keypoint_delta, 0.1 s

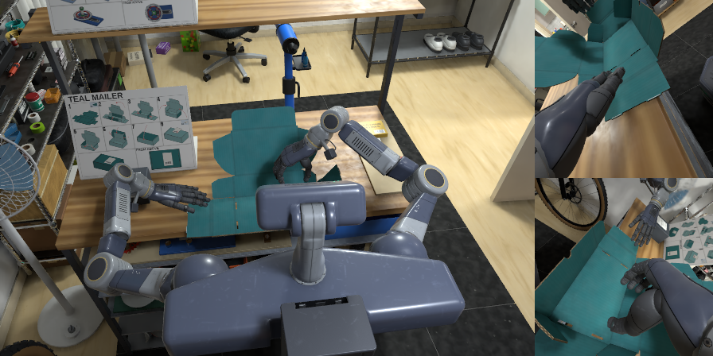R 63 910 905, 1 100 0, -100 1 -7, 58, tips 15 10 125, 21 83 125, 4 84 125, -12 84 121, -28 86 109. L -314 1040 879, 13 99 2, -97 14 -22, 29, tips 56 -104 74, 27 -143 97, 5 -153 102, -18 -145 98, -40 -125 83. Base. Camera 1926, -2 71 71, 100 2 0

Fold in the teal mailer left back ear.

R495549500503500501494500500t500500500i500500500m500500500r500500500l500501500 L495498542486498496477507498t500500500i500500500m500500500r500501500l500500500 B500500500
